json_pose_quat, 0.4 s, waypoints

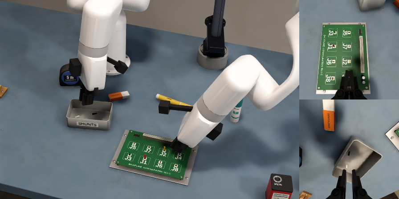R 320 -361 84, 8 -13 -99, 86 51 0, 12. L 446 -96 56, -7 -41 -91, -98 19 -1, 1. Camera 1351 -144 996, -75 -3 -66, -8 100 4
{"right": {"position": [0.320, -0.361, 0.084], "rotation": [0.069, 0.492, 0.867, -0.037], "gripper": 0.012}, "left": {"position": [0.446, -0.096, 0.056], "rotation": [0.164, 0.622, -0.753, 0.140], "gripper": 0.001}}

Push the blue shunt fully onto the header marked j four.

{"left": {"position": [0.445, -0.095, 0.051], "rotation": [0.164, 0.623, -0.752, 0.139], "gripper": 0.000}}
